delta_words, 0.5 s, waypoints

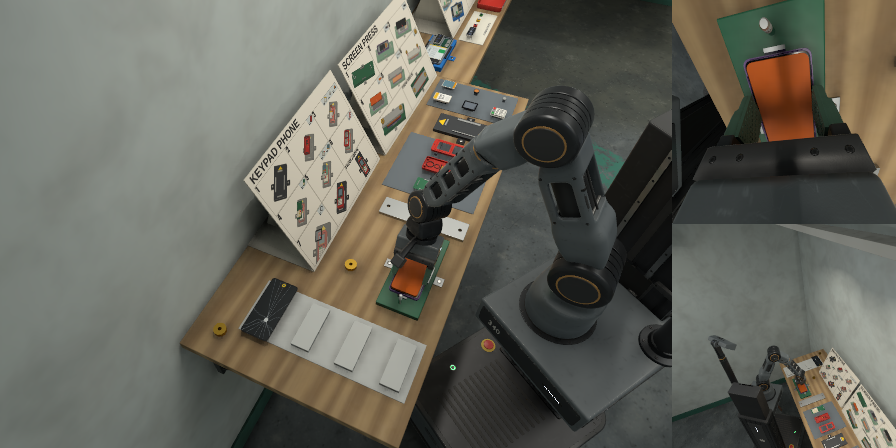R 153 997 626, -13 95 -28, -90 0 43, 63. Base. Camera 1035, -2 79 61, 100 2 0

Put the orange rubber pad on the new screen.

R right 0 open 12 B500500500
